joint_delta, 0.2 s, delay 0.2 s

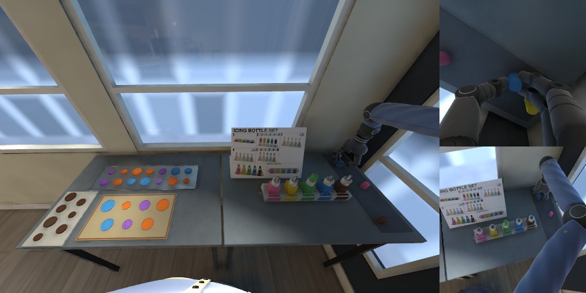R joints 97 42 -125 58 -67 19 66, 918 -590 829, 0 0 -100, 74 68 -1, 15, tips 0 -18 175, 15 20 177, -15 19 177. Torso joints 697. Base. Camera 140 11 1520, 73 17 -66, 23 -97 -1

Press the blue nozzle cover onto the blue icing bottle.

R554545506620473465554485t500529485i500475489m500475489 B500500500
